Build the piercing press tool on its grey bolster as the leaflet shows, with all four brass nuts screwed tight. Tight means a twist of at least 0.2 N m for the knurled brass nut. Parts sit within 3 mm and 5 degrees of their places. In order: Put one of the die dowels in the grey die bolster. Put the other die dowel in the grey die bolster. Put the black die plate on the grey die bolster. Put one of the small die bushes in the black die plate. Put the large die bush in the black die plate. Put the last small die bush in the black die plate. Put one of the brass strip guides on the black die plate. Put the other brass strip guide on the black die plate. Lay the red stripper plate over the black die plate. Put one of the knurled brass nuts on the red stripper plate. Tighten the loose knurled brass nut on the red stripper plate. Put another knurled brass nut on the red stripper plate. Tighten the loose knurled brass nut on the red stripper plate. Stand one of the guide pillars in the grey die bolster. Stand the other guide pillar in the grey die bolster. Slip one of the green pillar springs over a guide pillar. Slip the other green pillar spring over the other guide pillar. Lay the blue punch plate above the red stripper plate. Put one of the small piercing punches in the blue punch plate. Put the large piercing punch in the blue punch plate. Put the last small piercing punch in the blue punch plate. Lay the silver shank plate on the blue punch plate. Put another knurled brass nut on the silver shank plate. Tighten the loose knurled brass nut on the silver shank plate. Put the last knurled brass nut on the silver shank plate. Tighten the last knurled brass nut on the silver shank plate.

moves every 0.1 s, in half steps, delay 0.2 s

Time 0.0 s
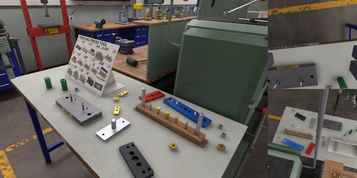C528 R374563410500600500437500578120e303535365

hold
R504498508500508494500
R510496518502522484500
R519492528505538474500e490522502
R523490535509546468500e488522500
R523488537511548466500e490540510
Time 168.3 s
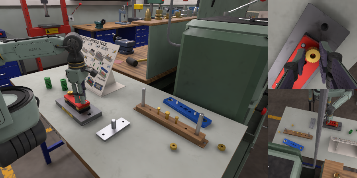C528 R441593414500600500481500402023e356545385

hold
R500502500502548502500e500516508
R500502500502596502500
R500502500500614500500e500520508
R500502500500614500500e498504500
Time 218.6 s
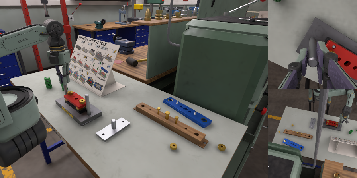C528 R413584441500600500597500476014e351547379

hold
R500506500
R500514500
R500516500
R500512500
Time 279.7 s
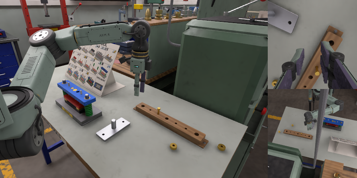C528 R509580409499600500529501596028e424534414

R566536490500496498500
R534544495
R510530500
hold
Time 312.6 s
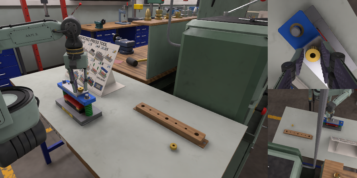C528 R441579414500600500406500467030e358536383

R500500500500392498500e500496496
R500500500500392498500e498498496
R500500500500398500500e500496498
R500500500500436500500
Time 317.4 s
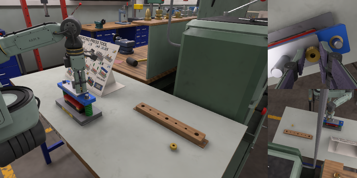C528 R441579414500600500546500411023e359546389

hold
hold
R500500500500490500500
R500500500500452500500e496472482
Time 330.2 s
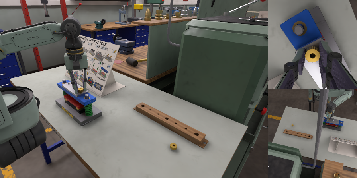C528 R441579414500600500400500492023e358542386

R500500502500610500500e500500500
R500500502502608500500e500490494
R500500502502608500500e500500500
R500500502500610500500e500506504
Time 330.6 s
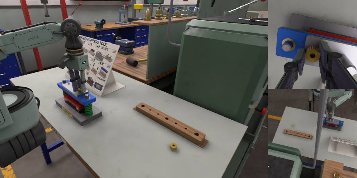C528 R441580414500600500426500568023e358542386

R502500502500610500500e500498500
R502500500502608500500e500490494
R500500500502610498500e500504500
R502500500500610500500e500502502
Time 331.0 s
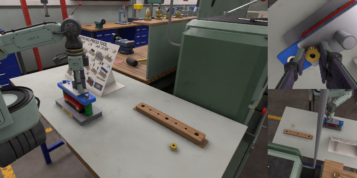C528 R441580414500600500500500600023e358542386

R502500502500610500500e500496498
R502500500500608500500e498498498
R502500500500608498500e498500498
R502500500500608500500e500498500
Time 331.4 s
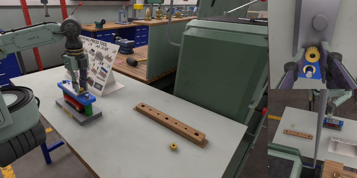C528 R441580414500600500574500567023e358542386

R502500500500610500500e500502502
R502500500500608500500e500504502
R502500500500608500500e498502500
R502500500500608500500e500512508
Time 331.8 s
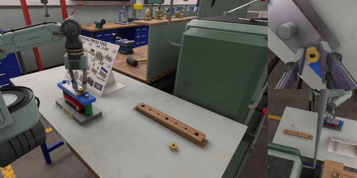C528 R441580414500600500600500491023e358542387

R500500500500608500500e502534520
R500500500500602500500e502518510
R500500500500564500500e500498498
R500500500500522500500
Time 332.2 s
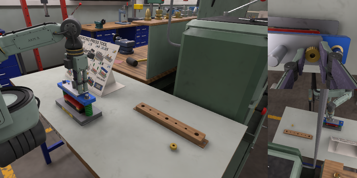C528 R441580414500600500561500421023e359546389

hold
hold
R500500500500498500510
R500500500500498500507
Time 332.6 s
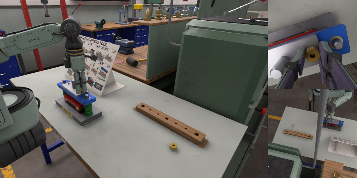C528 R441580414500600500545500411023e359546389

R500500500500500500500
hold
R500500500500492500500
R500500500500456500500e498472484
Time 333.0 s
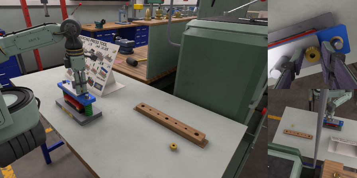C528 R441580414500600500546500411030e359546389

R500500500500416500500e495450470
R500500498500398500500e497444464
R500500500500396500500e498472480
R500500500500394498500e502486490
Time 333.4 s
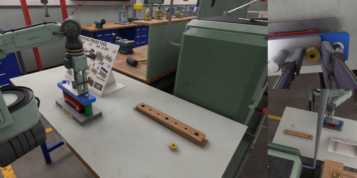C528 R441580414500600500579500438030e358537383

R500500500500394498500e498494494
R500500500500394500500e500504502
R500500500500394500500e502498500
R500500500500396500500e500494496
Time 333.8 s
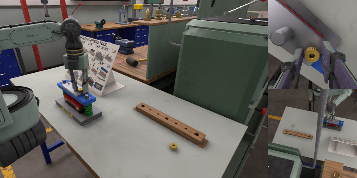C528 R441580414500600500599500514030e358536382

R500498500500394500500e500502502
R500500500500394500500e500508506
R500500500500396500500e498504502
R500500500500394500500e500502502
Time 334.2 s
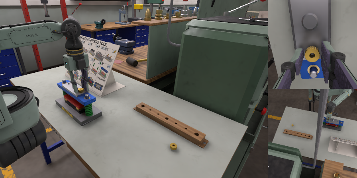C528 R441580414500600500560500580030e358536382

R500500500500396500500e500500500
R500500500498394500500e498498498
R500500500500394498500e500498498
R500500500500394500500e500498498
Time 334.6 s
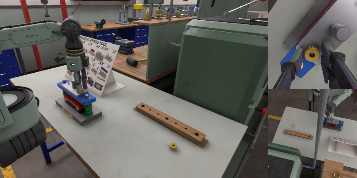C528 R441580414500600500484500599030e358535382

R500500500500396500500e500498498
R500500500500396500500e500500500
R500500500500394500500e498506504
R500500500500394500500e500498500
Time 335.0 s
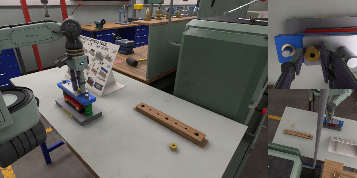C528 R441580414500600500418500557030e358535382

R500500500500402500500e500498498
R500500500500438500500
hold
hold
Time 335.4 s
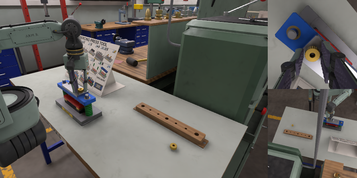C528 R441580414500600500401500487030e358535382

hold
R500500500500500500470
hold
hold
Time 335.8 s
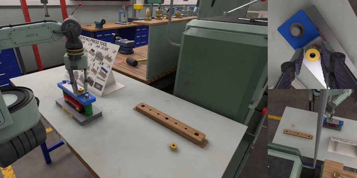C528 R441580414500600500401500483029e358535382

hold
hold
hold
R500500500500526500500
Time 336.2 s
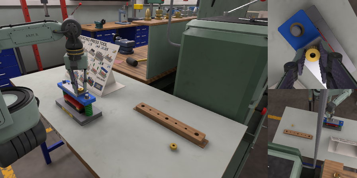C528 R441580414500600500401500483024e358535382

R500500500500570500500
R500500500500602500500e501550532
R500500500500612500500e500524514
R500500500500612500500e498498498
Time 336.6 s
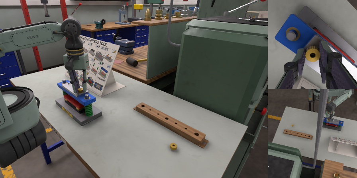C528 R441580414500600500404500529023e358542386

R500500500500612500500e498492494
R500500500500612500500e500500500
R500500502500612500500e500504502
R500500502500612500500e500498498
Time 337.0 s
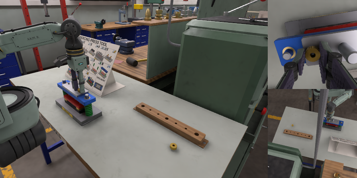C528 R441580414500600500458500591023e358542386

R500500502500614500500e500500500
R500500502500614500500e500506504
R500500502500612500500e498500500
R500500502502614500500e496498496
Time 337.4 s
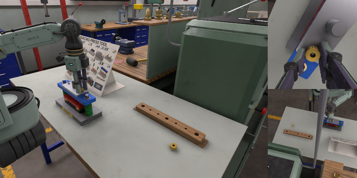C528 R441580414500600500540500592023e358542387

R500500500502614500500e498504500
R502500500500614500500e498502500
R502500500500614500500e500496498
R502500498500612500500e500504502
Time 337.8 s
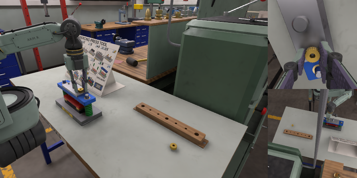C528 R441580414500600500596500529024e358542387

R500500500500616500500e500508504
R502502500498614500500e500498500
R502502500500614500500e500514508
R500500500500588500500
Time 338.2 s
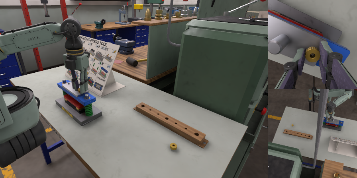C528 R441580414500600500585500447025e358542387

R502500500500544498500e502522512
R502500500500512500500
R502500500500502500500
hold
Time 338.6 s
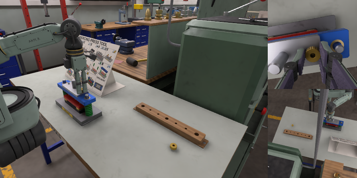C528 R441580414500600500558500419024e359546389

R502500500500508500500
R502500500500522500500
R502500500500524498500e500514506
hold
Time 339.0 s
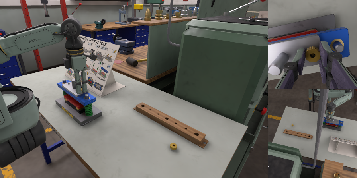C528 R441580414500600500551500414024e359547390

hold
hold
R500500500500500500510
R500500500500500500507
hold
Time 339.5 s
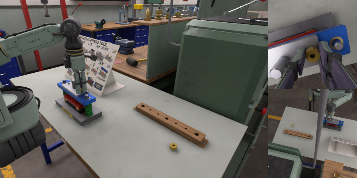C528 R441580414500600500547500412023e359548390

hold
hold
hold
R500472498500500500511
R506444496500498500500e514464500
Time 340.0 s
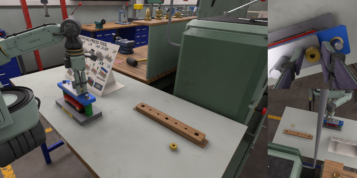C528 R441580414500600500547500412031e359548390

R530446485500482500500e526444501
R555464471500462500500e540434505
R571492462500446500500e548452519
R577512458500438500500e551472531
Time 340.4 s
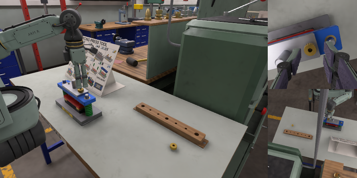C528 R445570412500600500555500417042e364537390

R579522456500436500500e557486541
R581524456500434498500e563492545
R579522458500434498500e565490540
R577522458498434498500e571496540
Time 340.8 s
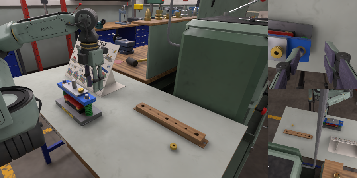C528 R462573402499600501587501450042e377533398

R579522458498434498500e579506544
R577522460500436500500e583506540
R579522458500436500500e589512540
R581522456500434498500e593512534
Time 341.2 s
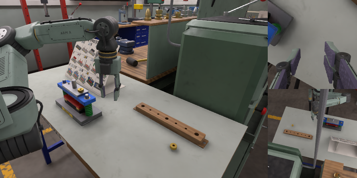C528 R480578393500600500600500498042e394532407

R579522458500434498500e591510526
R577522458500434498500e592512520
R579522458500432498500e594512516
R579522458500432498500e596516510
